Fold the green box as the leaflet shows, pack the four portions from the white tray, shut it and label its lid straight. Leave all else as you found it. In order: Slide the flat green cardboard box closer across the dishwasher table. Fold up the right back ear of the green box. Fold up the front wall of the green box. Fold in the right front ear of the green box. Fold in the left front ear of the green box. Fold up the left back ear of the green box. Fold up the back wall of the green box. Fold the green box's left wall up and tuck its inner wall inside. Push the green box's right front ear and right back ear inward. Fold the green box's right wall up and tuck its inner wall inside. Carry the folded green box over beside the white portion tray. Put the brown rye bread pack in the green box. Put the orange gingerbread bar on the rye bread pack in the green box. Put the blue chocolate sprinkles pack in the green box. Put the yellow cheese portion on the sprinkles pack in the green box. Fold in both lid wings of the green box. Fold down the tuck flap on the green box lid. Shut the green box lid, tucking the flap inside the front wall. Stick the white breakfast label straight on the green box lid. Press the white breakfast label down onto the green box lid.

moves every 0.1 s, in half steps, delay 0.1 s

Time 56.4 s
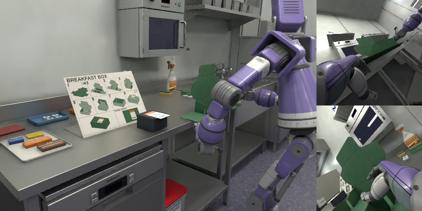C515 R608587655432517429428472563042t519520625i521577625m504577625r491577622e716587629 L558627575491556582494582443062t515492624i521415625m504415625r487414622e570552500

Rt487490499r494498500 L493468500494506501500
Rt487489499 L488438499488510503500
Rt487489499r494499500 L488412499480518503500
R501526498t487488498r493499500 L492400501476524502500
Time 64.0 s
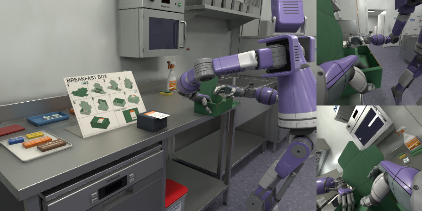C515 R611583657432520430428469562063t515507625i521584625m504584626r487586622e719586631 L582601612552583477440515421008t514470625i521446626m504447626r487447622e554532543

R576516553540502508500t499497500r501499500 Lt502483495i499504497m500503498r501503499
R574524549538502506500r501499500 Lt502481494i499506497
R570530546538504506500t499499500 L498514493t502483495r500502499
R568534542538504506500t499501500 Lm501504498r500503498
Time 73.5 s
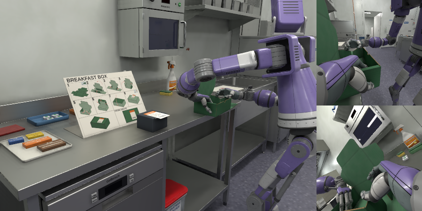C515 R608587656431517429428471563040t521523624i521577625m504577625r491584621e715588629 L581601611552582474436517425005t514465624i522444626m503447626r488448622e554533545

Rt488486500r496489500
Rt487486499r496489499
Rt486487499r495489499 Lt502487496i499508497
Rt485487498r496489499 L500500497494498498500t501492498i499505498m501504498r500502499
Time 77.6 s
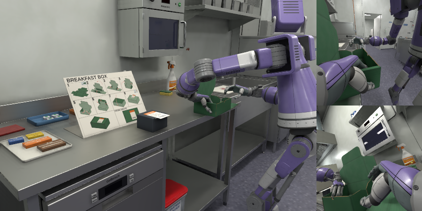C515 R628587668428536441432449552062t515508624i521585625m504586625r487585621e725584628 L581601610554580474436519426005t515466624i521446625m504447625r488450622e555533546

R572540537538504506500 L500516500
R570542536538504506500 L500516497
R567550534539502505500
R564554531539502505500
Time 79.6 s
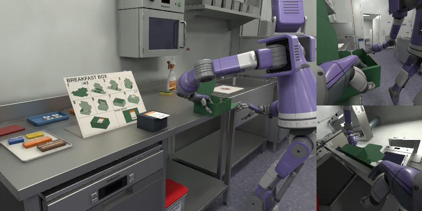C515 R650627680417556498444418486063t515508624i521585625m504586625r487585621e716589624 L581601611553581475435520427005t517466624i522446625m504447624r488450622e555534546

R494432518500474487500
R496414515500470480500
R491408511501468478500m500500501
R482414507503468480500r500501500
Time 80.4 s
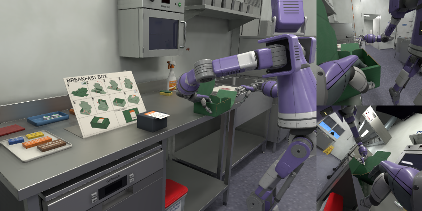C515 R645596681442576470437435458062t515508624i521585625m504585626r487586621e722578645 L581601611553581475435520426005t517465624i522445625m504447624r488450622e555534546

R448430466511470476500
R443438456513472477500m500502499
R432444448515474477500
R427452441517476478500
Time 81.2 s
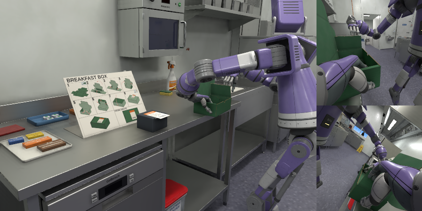C515 R621577660483595474440470426063t515508624i521585625m504585625r487586621e703568665 L581601611553581475435520427004t517465624i522445625m504447624r488450622e555534546

R457542454496498466500m500500501
R464560462487498467500t500503500i500498500m500498501r500497500
R475564476486496472500t500504500i500497500m500500501r500497500
R486554489489494479500t500511499i500492500m500498500r500495500
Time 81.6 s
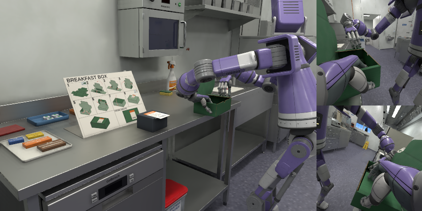C515 R614585651506595470436481426058t515510624i521583625m504582625r488584621e690568665 L581601611553581475435520427004t517465624i522445625m504447624r488450622e555534546

R494540501495496484500t501523497i499486499m500494499
R496530505503498487500t502526495i499485498m500491498r500494500
R496522505507500488500t502526495i500487498m500492499r500496500
R496522502509502489500t501523494r500495500
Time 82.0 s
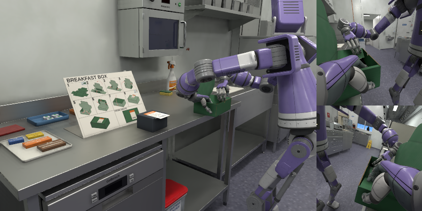C515 R613592651518593469436487424037t517521623i520568624m504578624r488580621e684568664 L581601611553581475435520426005t517465624i522445625m504447624r488450622e555534546

R496524499509502489500t500526493i500489498m500490499r500495499
R496522499509502492500t499527492i499488497m500490498r500496500
R496522499509500492500t499527492i499488497m500491499r500496500
R495520496510500493500t499527491i500490497m500494499r500496500
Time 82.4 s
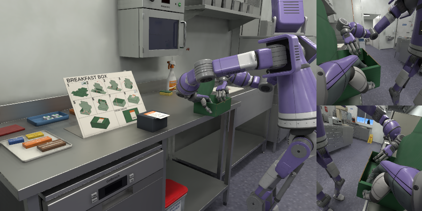C515 R614595653525593475435497424021t518528622i521561623m504567623r488574621e683567665 L581601611553581475435520426005t517465624i522445625m504447624r488450622e555534546

R494520495510500493500t499523492i500493498m500498500r500496500
R495522496510500493500t501528489i500489497m500495499r500496499
R497524498509500494500t501530488i499489496r500496499
R499524502506500495500t501531487i499488496r500496499
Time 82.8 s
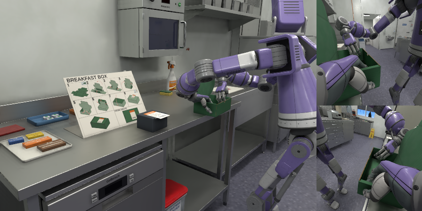C515 R614597653531593481435506424017t518530623i521559622m504564623r488570621e681567665 L581601611553581475435520426005t517465624i522445625m504447624r488450622e555534546

R502524504t501533486m500494499r500497500
Rt502533485r500497500
R504524505i499487495m500494498
R504524505500502500500
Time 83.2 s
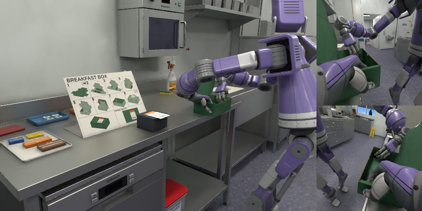C515 R614597653532593483435508424017t518531623i521559623m504565623r488567621e681566665 L581601611553581475435520427004t517465624i522445625m504447624r488450622e555534546

R504524508496502502500r500497500
R506524509490502507500
R507524510483502512500
R506524509478502519500
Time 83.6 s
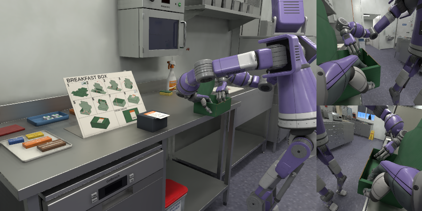C515 R615597654527593477435500424016t519533622i521561623m504566624r487568621e682567665 L581601611553581475435520427004t517465624i522445625m504447624r488450622e555534546

R506524509475502519500r501495499
R505524506475502519500
R502522504484502511500t500527488
R500522500495502504500
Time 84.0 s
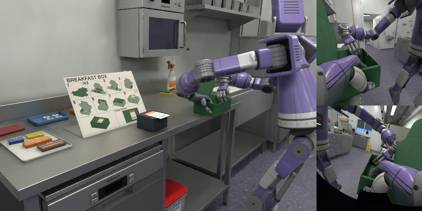C515 R615597655514591460436478426015t520537620i521565624m504567624r488569622e686569663 L581601611553581475435520427005t517465624i522445625m504447624r488450622e555534546

R498520499
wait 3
R498520499504502498500
hold
R498520499505502496500t499524490r500494498
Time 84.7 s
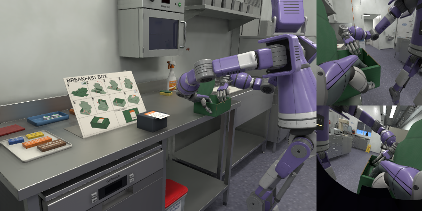C515 R615597655515591461437478426015t520537620i521565624m504567624r488569622e686569663 L581601611553581475435520427005t517465624i522445625m504447624r488450622e555534546

Rt499522491i499482494
R498520499505502496500t498519493i499484495m500493497r500495498
Rt498512496i499489497m500495498r500496499
R498520499505502496500t498508498i500493498m500497499r500497499
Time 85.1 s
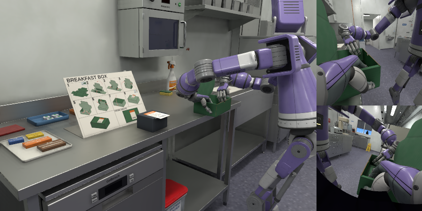C515 R615597655516591463436481425015t520536621i521565624m504567624r487569622e685569664 L581601611553581475435520427005t517465624i522445625m504447624r488450622e555534546

R498520496513502490500t499503500i500497500m500499500r500499500
R495520494523502483500t496494503i500503501m500501501
R493516492530502477500t496498502i500501501m500500501r500499500
R495510494530502477500t498507499i500496499m500498500
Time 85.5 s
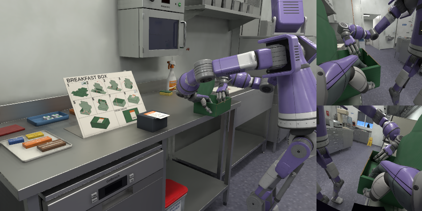C515 R615599654524593472435494424023t518531623i521567625m504569625r487570622e684569664 L581601611553581475435520427004t517465624i522445625m504447624r488450622e554534546

R497504498521500486500t502523492i499488496m500494498r500497499
R498504499t504535484i499482494m500490497r500495499
R500504503502502497500t505537481i499482493m500489496
Rt506538481
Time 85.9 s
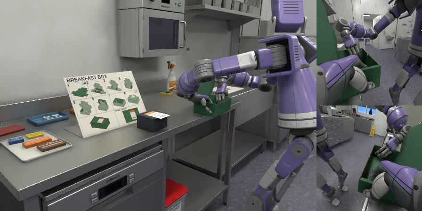C515 R614599653532593483435508424020t516531624i521563624m504568625r487569621e681567665 L581601611553581475435520427005t517465624i522445625m504447624r488450622e554534546

R499504504m501489496
R500502503500500500500i499484495r500496499
R500502503494500505500r500496499
R500502503487500510500m500494498
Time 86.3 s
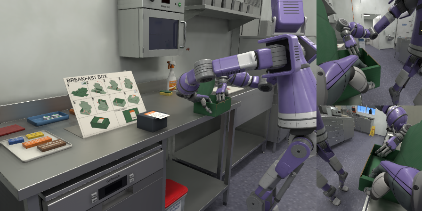C515 R615600654532593483435509424010t517537622i520560623m504563623r487566621e682567665 L581601611553581475435520427005t517466624i522445625m504447624r488450622e554534546

R498500503481502515500i500487495r500497500
R496500502475502519500t505531483i500485494m500494499 Lt501482494i499510496r500502499
R497500500473500522500t505530484i500484494m500493498r500497500
R497500500473500522500r501497500
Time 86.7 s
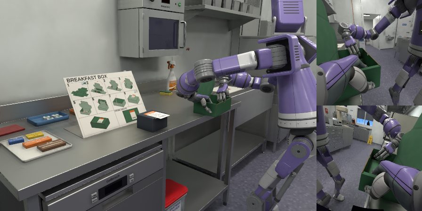C515 R616600655522593470435491425004t518541621i520559624m504560623r487562620e685568664 L581601611553581475435520426005t517466624i522445625m504447624r487450622e554534546

R496500499481500515500m500493497
Ri500483493r500497499
Rr500497499
hold
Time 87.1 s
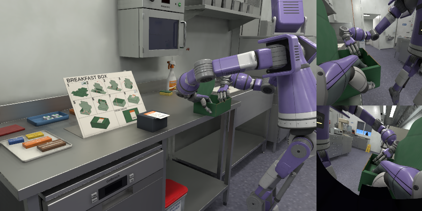C515 R616600655515591461436478426004t519542621i521559624m504560623r488561620e686570663 L581601611553581475435520427005t517466624i522445625m504447624r487450622e554534546

R494500495503502500500t503526486i498485494 Lt500483494
R494502495510500493500t502520490i498489496m500495498r500499500
R492504494517500485500t502517493i499492497m500497499 Lt499484495i499509497
R491506496510502477500t502514495
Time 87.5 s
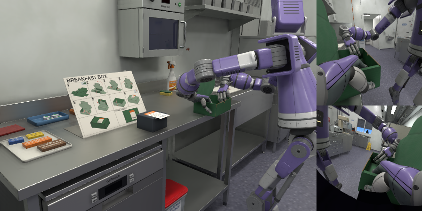C515 R616600655518592465436484425004t519541621i520560624m504560624r488561621e686570663 L581601611553581475435520427005t517466624i522445625m504447624r487450622e554534546

R492510497497504470500t502512496i500494498m500498499r500499500
R494516498486504469500t501512495i500495498r500500501e463486502
R497520498482504474500t501511496i499496499m500499499e471484505
R498520499488504483500t501510496i500497499r500499500
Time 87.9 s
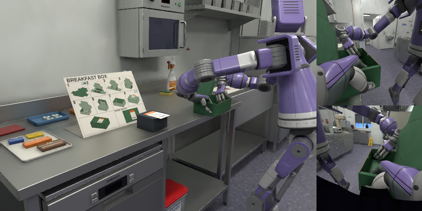C515 R616601655535585462433494426006t520539622i521559624m504560623r488561622e680567665 L581601611553581475435520427005t517466624i522445626m504447624r487450622e555534546

R501524498t497508498i500496499m500500501r500498499
R501526498i500497499
R501526498t498506498i500498499
R503524500497504490500t500503499i499500500m500500499r500500501 Lt500485495i499508497m500502499
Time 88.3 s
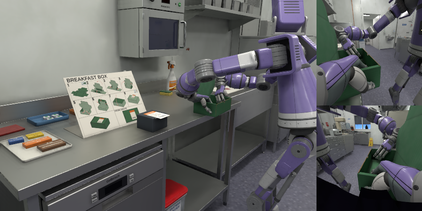C515 R615601655536584461433494426007t519537623i521558624m504560624r488560621e678565665 L581601610553581475435520427005t516466624i522445626m504447624r487450622e555534546

R503522502500504487500t501502499i500502501r500502501
R505520504501504486500t501501499i500503501m500502499r500503501
R506520505501504486500t500500499i500503500m500503500r500503500
R506522505499504484500i500503500r500503500
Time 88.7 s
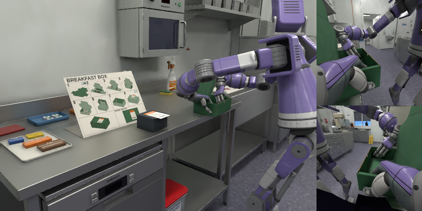C515 R615602655538585464433499426010t520535623i521559624m504561623r488562622e678565666 L581601610553581475435520427005t517466624i522445626m504447624r487450622e555534546

R506522505499504484500m500501500
R508522503m500499500
Rm500499500r500501500
hold
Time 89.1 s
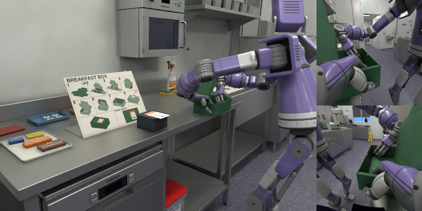C515 R615602655540586467432503427012t519536622i521562624m504562623r488564622e678565666 L581601610553581475435520427005t517466624i522445626m504447624r487450622e555534546

R508520503491502488500t496497502i500501501m500501502r499498500
R506518502484502495500t496499502i500498501m500499502r499496500 L501512498495496496500
R506514502473502502500m500498502r500495500 L501508498495492496500
R504508501471502505500t498503500i500496500m500496500r500495500 L502506497495488496500
R506504502471502505500t499500500i500495500m500495500r500495500 L501506498495488496500
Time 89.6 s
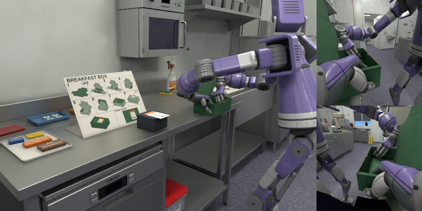C515 R615602654536585462433496426013t516534624i521561625m504561625r487560622e678565665 L581601610554581476437519425005t516466624i522445626m504447624r487449622e554533545

R506504502479504501500i500495500m500495500r500495500 L500506497
Ri500495500m500495500r500495500 L498506496498494496500
Ri500495500m500495500r500495500 L498506496
Ri500496500m500497500r500496500
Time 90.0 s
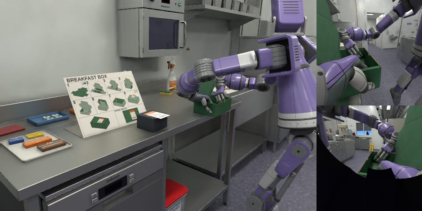C515 R615601654534582454434486426011t514530625i521555626m504556625r487554622e677566664 L581601611554581477439518423005t516466624i522446625m504447624r487449622e554533544

R506506505t502510498i500497499m500499499r500498499 L500504497t502482494i499508497
R503494502498504499500t503518495i500494497m500498498r501497499 L500492497500498497500t502477491i498511495m501504498r501504498
R501476498500502500500t504526491i499490495m500496497r501496498e513490513 L501474498500500500500t503476491
R509452489i499490495e529482522 L506450492500500500500i499513495m501506498r501505498
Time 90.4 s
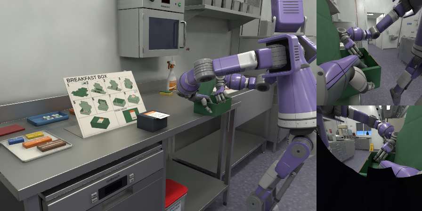C515 R615601654534582455434486426007t514531625i521552625m504553625r487552622e677566665 L581600611554581476439518423005t516466624i521446625m504447625r487449622e554532543

R519434479497504500500t503525491i499489495m501494498 L517432485501502498500
R533422467497506500500 L527420475501504498500t502476491
R542420459497508500500r501495498 L534420468501506498500m500505497
R547432455497510500500m500495497 L536432467500506497500
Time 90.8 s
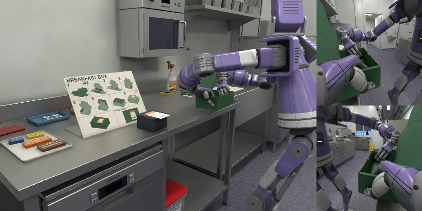C515 R618588650533583454433486427005t514533625i521552625m504552625r487552622e684563669 L584588607553581475437518424004t516466624i522446626m505448625r487450622e552525537

R543446457497508500500 L533446467498506499500
R533464467498506499500 L527464475
R521480479 L518480483500502500500
L508492493501502498500
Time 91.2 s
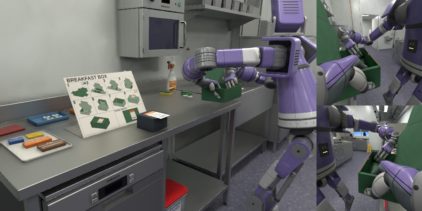C515 R627576642531583453430486430005t514533625i521552625m504552625r488552622e695563670 L590576601552581473434518427004t516466625i522446626m504448625r487449622e552519529

R502500497
R498502499499502502500
hold
hold
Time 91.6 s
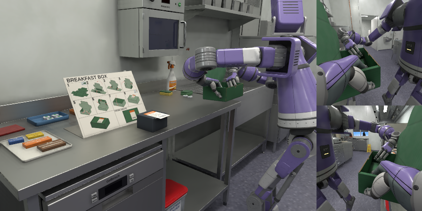C515 R628575640531582452429486431005t514533625i521552625m504552624r488552622e697563670 L591575600552581473434518428004t516466625i522446626m504448625r487449622e552518528

hold
B500501500
B500503500
B501505500
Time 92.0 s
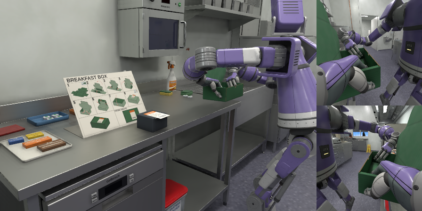C515 R628575640530582452429486431005t514533625i521552625m504552624r488552622e697563669 L591575600552581473434518428004t516466625i522446626m504448625r487449622e552518528

B501507500
B502509500
B502511500
B502513500
